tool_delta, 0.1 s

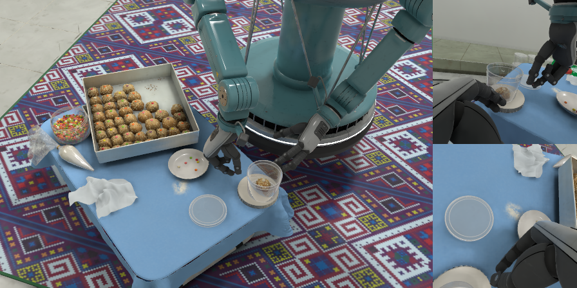R 53 797 685, 47 87 -10, -86 48 17, 0, tips 15 38 125, 16 56 125, 6 44 71. L 167 812 768, -77 63 10, 13 0 99, 92, tips 15 7 124, 21 -100 125, 4 -100 125. Camera 851, 1 72 70, 100 -2 0

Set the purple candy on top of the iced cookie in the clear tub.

R499496482497492486501t500502499i500498499m500500501 L500500500500500500499t500500500i500500500m500500500
